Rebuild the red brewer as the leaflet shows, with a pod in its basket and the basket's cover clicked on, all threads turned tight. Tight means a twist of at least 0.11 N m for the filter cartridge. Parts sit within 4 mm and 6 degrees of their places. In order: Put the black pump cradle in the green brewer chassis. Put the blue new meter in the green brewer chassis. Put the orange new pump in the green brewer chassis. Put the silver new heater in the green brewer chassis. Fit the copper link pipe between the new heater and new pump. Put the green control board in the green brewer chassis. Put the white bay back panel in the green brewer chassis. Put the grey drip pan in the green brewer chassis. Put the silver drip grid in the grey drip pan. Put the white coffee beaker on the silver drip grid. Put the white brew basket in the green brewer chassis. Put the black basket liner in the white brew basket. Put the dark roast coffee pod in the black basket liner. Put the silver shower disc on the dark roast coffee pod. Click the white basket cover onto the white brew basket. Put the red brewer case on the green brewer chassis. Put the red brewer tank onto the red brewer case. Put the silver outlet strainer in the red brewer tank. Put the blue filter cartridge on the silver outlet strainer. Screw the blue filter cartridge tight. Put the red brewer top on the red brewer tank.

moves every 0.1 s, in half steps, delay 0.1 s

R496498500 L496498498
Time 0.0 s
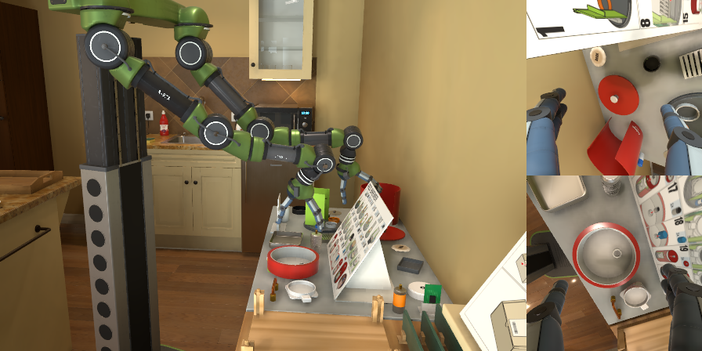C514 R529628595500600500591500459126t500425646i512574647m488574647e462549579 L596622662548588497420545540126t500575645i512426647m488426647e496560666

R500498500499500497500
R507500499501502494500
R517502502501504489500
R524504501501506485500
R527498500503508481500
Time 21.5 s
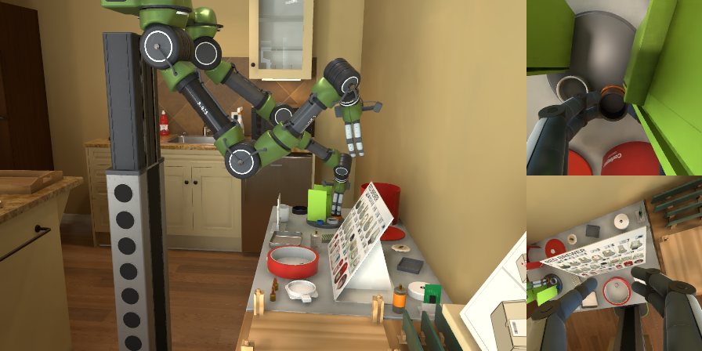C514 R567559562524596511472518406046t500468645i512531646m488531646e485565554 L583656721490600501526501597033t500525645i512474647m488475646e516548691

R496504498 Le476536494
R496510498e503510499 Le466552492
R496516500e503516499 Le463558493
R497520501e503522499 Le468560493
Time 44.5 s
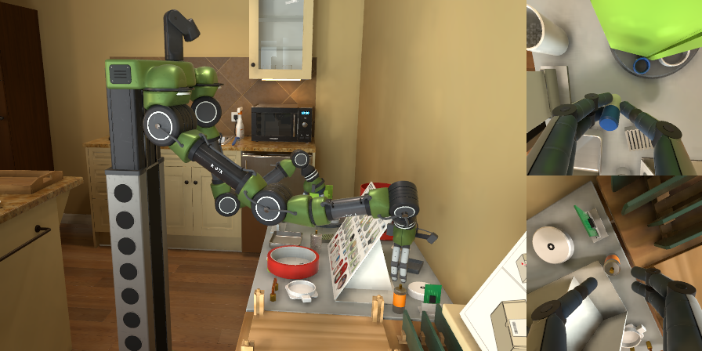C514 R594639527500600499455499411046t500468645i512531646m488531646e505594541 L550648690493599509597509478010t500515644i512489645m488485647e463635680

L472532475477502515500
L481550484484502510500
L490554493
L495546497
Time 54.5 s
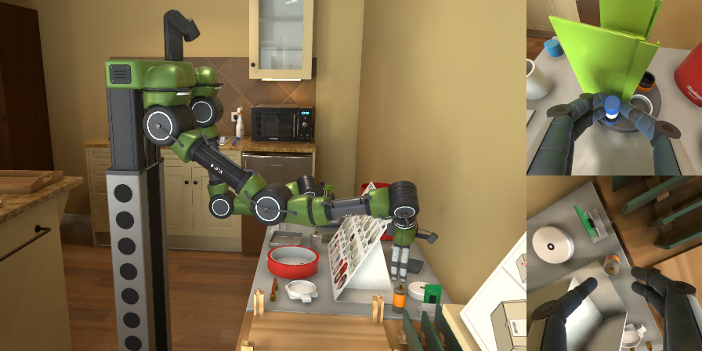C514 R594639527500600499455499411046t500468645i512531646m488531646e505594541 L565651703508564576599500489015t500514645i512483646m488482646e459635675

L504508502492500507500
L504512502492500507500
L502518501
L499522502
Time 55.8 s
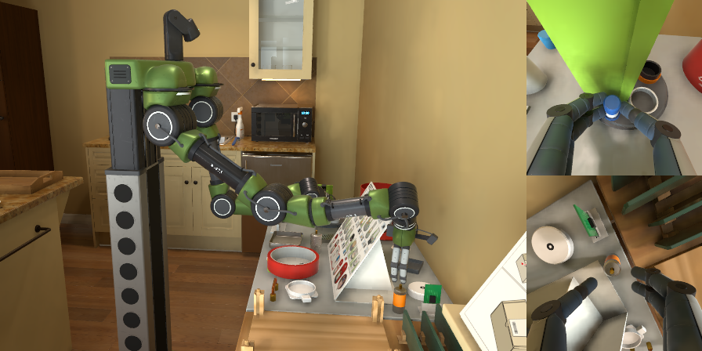C514 R594641528500600500455500411046t500468645i512531646m488531646e505595541 L565656703505568573599504489015t500514645i512483646m488482646e461635675

R500552504
R498554504
R496546503
R497536501 Lt500487495i500514495
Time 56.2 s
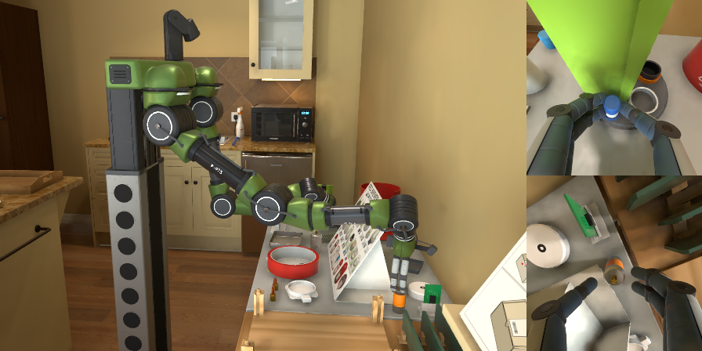C514 R594650528500600501456501410046t500468645i512531646m488531646e504595541 L565656703505568573599504489015t500514645i512483646m488482646e461635675

R497520501
hold
hold
hold
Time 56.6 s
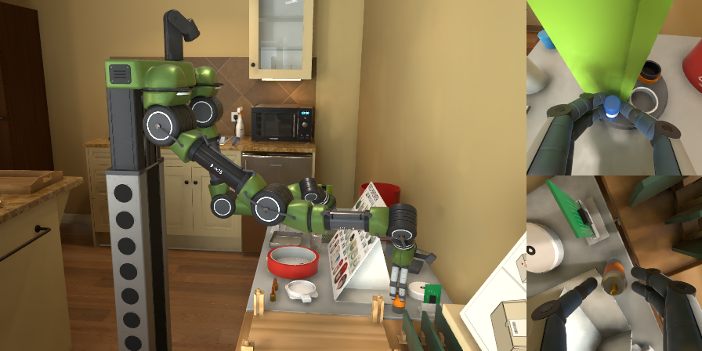C514 R594654528500600501456501410046t500468645i512531646m488531646e504595541 L565656703505568573599504489015t500514645i512483646m488483646e461635675

hold
Rt500505500i500495500m500495500 Lt500493498i500507498m500507498
Lt500499500i500501500m500501500
Rt500505500 Lt500502500i500499500m500498500
Rt500505500i500495500m500495500 Lt500503500i500497500m500497500
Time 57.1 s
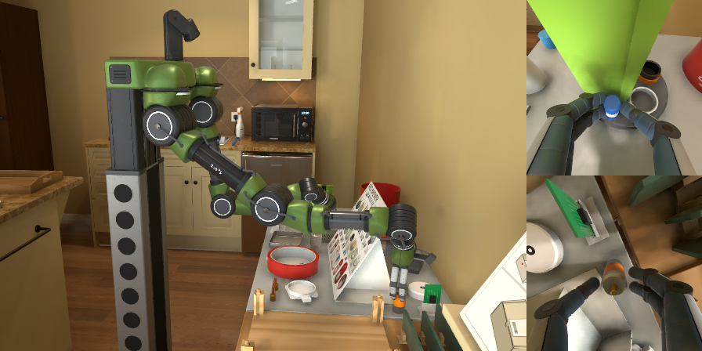C514 R594654528500600500456501410039t500472645i512527646m488527646e504595541 L565656703505568573599504489016t500515645i512482647m488482647e461635675

Rt500505500i500495500m500495500 Lt500504500i500497500m500496500
Rt500505500 Lt500504500i500496500
R497498501t500500499i500495500m500495500 Lt500504500i500498500m500499500
Rt500499500i500495500m500495500 Lt500505500i500500499
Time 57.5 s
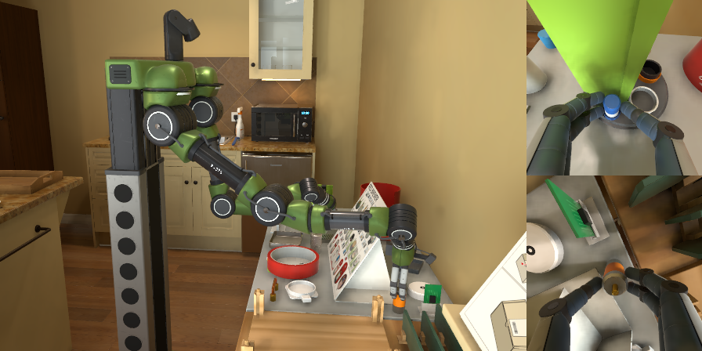C514 R594654528500600501456501410029t500476646i512523646m488523646e504595541 L565656703505568573599504489023t500517645i512478647m488478647e461635675

hold
Ri500499500m500501500 Lt500503501i500501500
Rt500507498i500497499m500497499
Rt500514495i500492497m500492497 Li500500501
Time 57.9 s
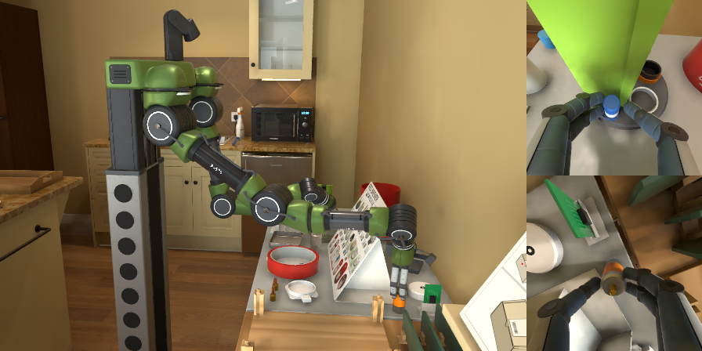C514 R594654528500600500456501410029t500474646i512520647m488520647e504595541 L565656703505568573599504489027t500522645i512479646m488478647e461635675

Rt500517494i500489496m500488496
Ri500488496
R497492501i500487496m500488496 L497492501
R497482501 L497482501
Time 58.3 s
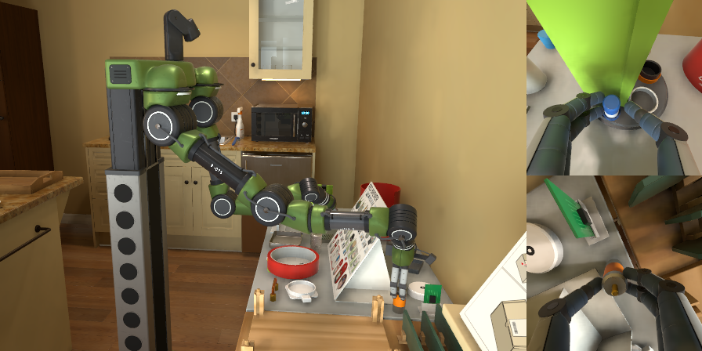C514 R594654528500600500456500410025t500477644i512520646m488519646e504595541 L565656703505568573599504489028t500523646i512478647m488478647e461635675

R497456501 L499460502
R497422501 L499432502
R497392501 L496414500498500499500
R497370501 L489408495493504501500
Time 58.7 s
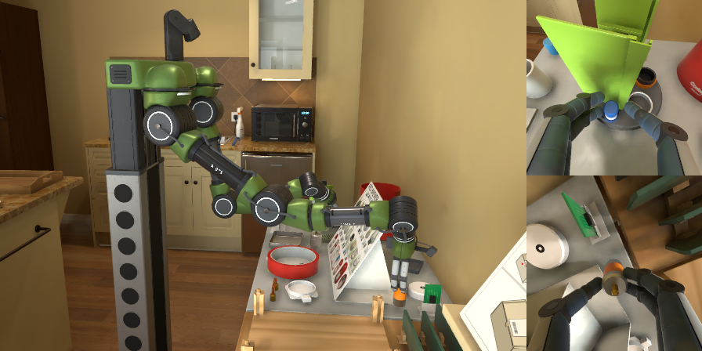C514 R594647528500600500456501410025t500477644i512520646m488519646e504595541 L566649703505568573599504489028t500523646i512479647m488478647e462635675

R496358503 L482424486486508502500
R497352501 L472448477476512503500
R496352503 L460472468466516505500
R497354501 L454488463461520507500
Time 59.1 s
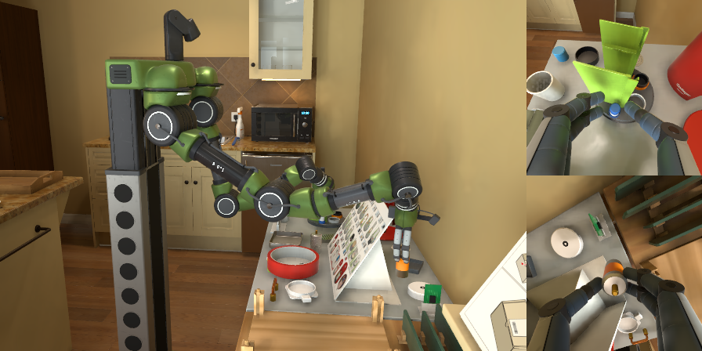C514 R594624528501600500456501410025t500477644i512520646m488519646e506591540 L563638700508574566599504484028t500523646i512479647m488478647e464634675

R496354503 L451494459458522508500
R497354501 L451496459457524510500
R497354501502504496500 L451496459456522511500
R497354501504508488500 L452496458456522511500
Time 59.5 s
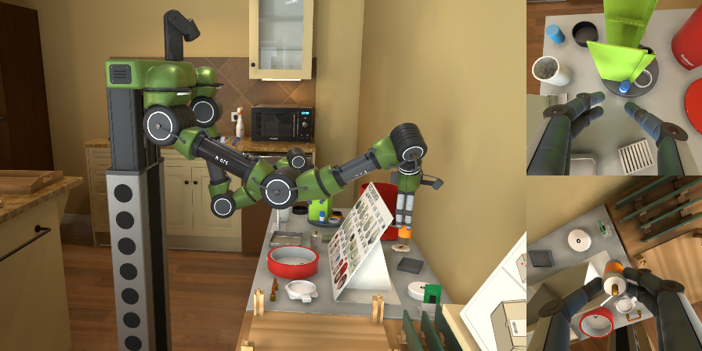C514 R594600528501600500456501410025t500477644i512520646m488519646e511582539 L555637693512588546596503471028t500523646i512479647m488478647e460635676

R495364502505512482500 L452498458457522514500
R493384501505512482500 L452498458459522515500
R487416509504510484500 L453498460458522517500
R476450521505508485500 L455498461460522518500
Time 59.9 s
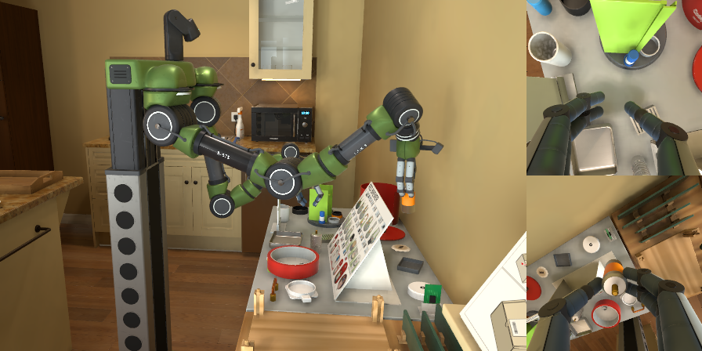C514 R594577528511599503450508414025t500477644i512520646m488519646e514574536 L546637684508598519590501457028t500523646i512479647m488478647e458636678

R455486544507506486500 L461498467465520516500
R433516567510504485500 L471498474473516513500
R418542582511502488500 L480498483
R415568584509498491500 L488498492491504504500
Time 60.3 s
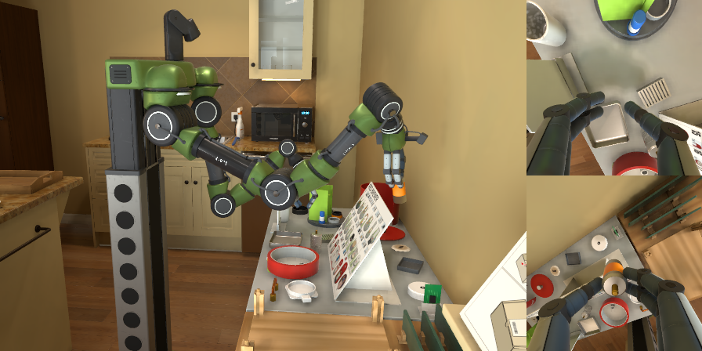C514 R585578538520598507448516416025t500477644i512520646m488519646e508588539 L541637678501600502585500448028t500523646i512479647m488478647e458636679

R417586584506496496500
R422598579502494501500
R424602578500494504500
R427604577498492508500
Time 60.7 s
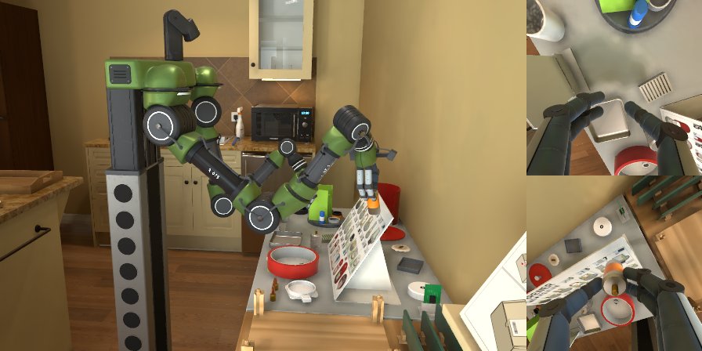C514 R574591549521597509450519415025t500477644i512520646m488519646e500602545 L540637678500600500585500448028t500523646i512479647m488478647e459635679

R427602577497490510500
R427602577496490512500
R425602577494488512500
R425602577493488514500
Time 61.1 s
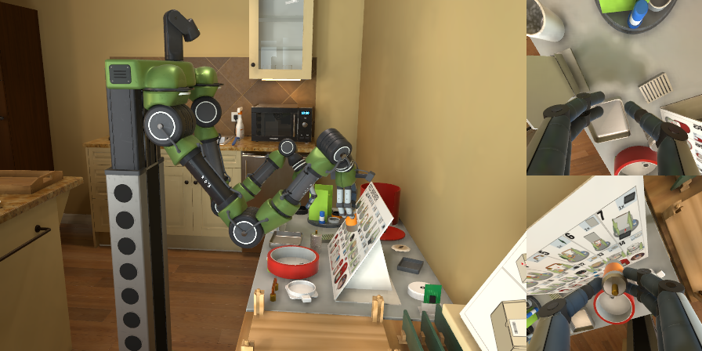C514 R562608562516598508454515412025t500477644i512520646m488519646e488616554 L540637678500600500585500448028t500523646i512479647m488478647e459635679

R427600577492486516500
R427600577491486518500
R433592569492488516500
R445574555495492511500
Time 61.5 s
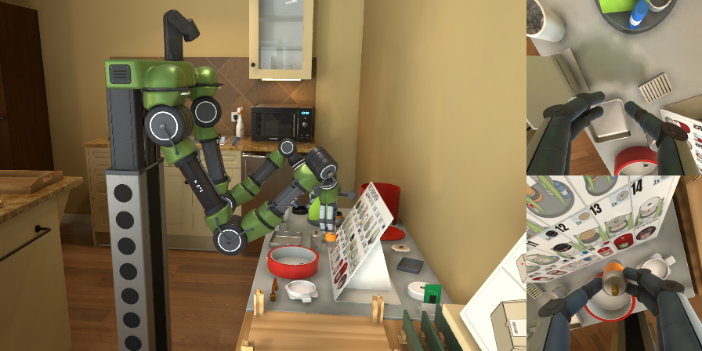C514 R549628577505600503461505408025t500477644i512520646m488519646e472627564 L540637678500600500585500448028t500523646i512479647m488478647e459635679

R463548537497494505500
R479524519
hold
hold
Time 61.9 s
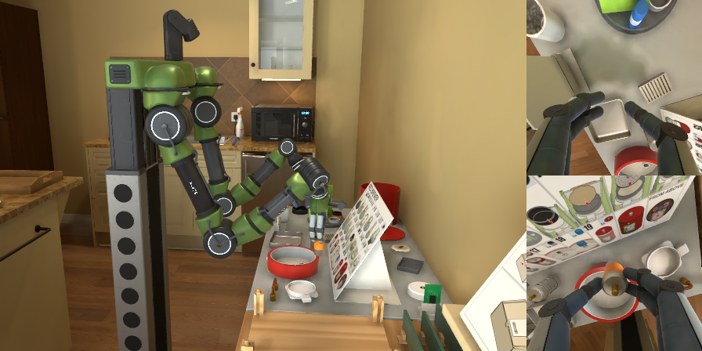C514 R544634581503600502463503407025t500477644i512520646m488519646e466630566 L540637678500600500585500448028t500523646i512479647m488478647e459635679

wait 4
R498498499t500513496i500486495
hold
hold
R496496498 L497496501
R496488498e500490500 L497490501e502488501
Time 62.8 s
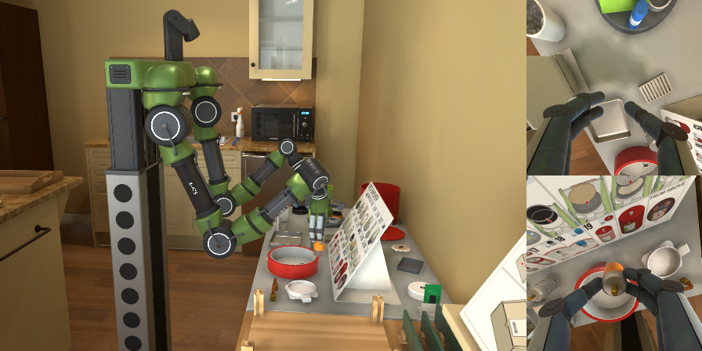C514 R544634581502600502463503407025t500477644i512520646m488519646e466630566 L540637678500600500585500448028t500523646i512479647m488478647e459635679

R496476498e500478500 L497478501e502476501
R498462499e500462500 L498464499e502462501
R497450501e502452501 L496452498e503452499
R497440501e506446501 L498440499e506446501
